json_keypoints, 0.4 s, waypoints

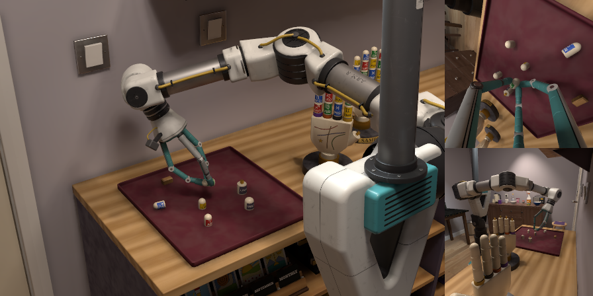R 596 -51 67, -34 -37 -86, 94 -6 -34, 11, tips 0 -23 202, 5 3 199, -6 3 199. Base. Camera -454 647 873, 71 -51 -49, -59 -81 -1
{"arm": {"points": [637.2, -6.3, 170.7, 581.7, -49.9, 72.4, 611.1, -51.8, 61.6], "thumb": [0.0, -22.9, 202.2], "index": [5.4, 3.0, 198.9], "middle": [-6.4, 3.2, 199.3]}, "base": [0.0, 0.0, 0.000]}

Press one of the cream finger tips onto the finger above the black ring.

{"arm": {"points": [649.4, -10.6, 166.3, 581.2, -15.0, 67.2, 597.3, -7.9, 57.8], "thumb": [0.0, -14.9, 200.4], "index": [3.0, -3.8, 196.8], "middle": [-4.0, -1.4, 197.8]}}
